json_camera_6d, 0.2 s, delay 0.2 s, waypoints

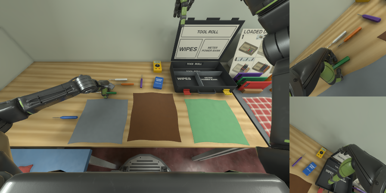R 139 -315 411, 0 61 79, 0 -79 61, 96, tips 15 -12 123, 21 106 124, 4 106 125, -13 107 122, -28 104 102. L -232 -17 655, 1 60 80, -5 80 -60, 14, tips 17 -27 106, 17 -68 107, 6 -43 75, -10 -40 66, -21 -39 60. Base. Head 0 52. Camera 503, 0 -61 -79
{"right": {"position": [0.139, -0.315, 0.411], "rotation": [-1.000, -0.001, 0.002, 0.002, -0.789, 0.614], "gripper": 0.096, "thumb": [0.015, -0.012, 0.123], "index": [0.021, 0.106, 0.124], "middle": [0.004, 0.106, 0.125], "ring": [-0.013, 0.107, 0.122], "little": [-0.028, 0.104, 0.102]}, "left": {"position": [-0.232, -0.017, 0.655], "rotation": [0.999, 0.033, -0.033, -0.046, 0.800, -0.599], "gripper": 0.014, "thumb": [0.017, -0.027, 0.106], "index": [0.017, -0.068, 0.107], "middle": [0.006, -0.043, 0.075], "ring": [-0.010, -0.040, 0.066], "little": [-0.021, -0.039, 0.060]}, "base": [0.000, 0.000, 0.000], "head": [0.002, 0.909]}

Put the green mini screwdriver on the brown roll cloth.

{"right": {"position": [0.140, -0.315, 0.411], "rotation": [-1.000, -0.002, 0.001, 0.002, -0.790, 0.613], "gripper": 0.096, "thumb": [0.015, -0.012, 0.123], "index": [0.021, 0.106, 0.124], "middle": [0.004, 0.106, 0.125], "ring": [-0.013, 0.107, 0.122], "little": [-0.028, 0.104, 0.102]}, "left": {"position": [-0.232, -0.015, 0.657], "rotation": [0.999, 0.033, -0.033, -0.046, 0.800, -0.598], "gripper": 0.013, "thumb": [0.017, -0.027, 0.106], "index": [0.017, -0.068, 0.107], "middle": [0.006, -0.043, 0.075], "ring": [-0.009, -0.040, 0.066], "little": [-0.021, -0.039, 0.060]}, "base": [0.000, 0.000, 0.000], "head": [0.002, 0.909]}
